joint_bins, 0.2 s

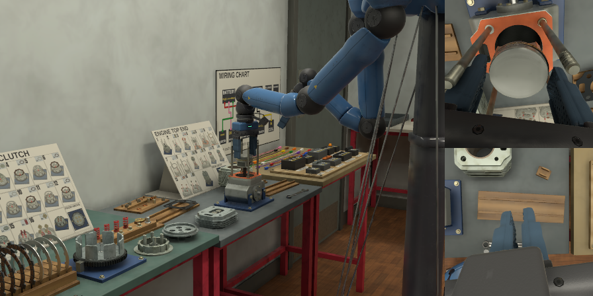R joints 32 -13 142 1 -97 -18, 369 -395 1063, 45 -27 -85, -28 -95 15, 12. L joints -43 41 56 0 -96 0, 506 -187 974, 0 -1 -100, 69 72 -1, 68. Torso joints 783. Base. Camera 360 1911 1349, 11 -98 -17, -99 -11 0

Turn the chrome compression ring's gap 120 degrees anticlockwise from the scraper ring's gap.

128 128 128 128 128 128 32 128 129 126 128 129 128 169 128 128 128 128
